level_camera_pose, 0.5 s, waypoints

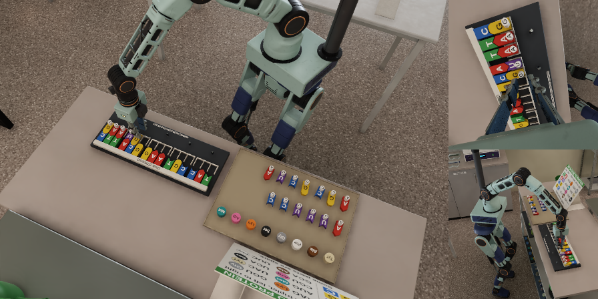R -287 1108 696, 0 100 0, 41 0 91, 28. Base. Camera 1188, 2 87 49, 100 -2 0
R428777424500600500541500591028 B500500500

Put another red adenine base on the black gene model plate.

R472775412500600500545500590028
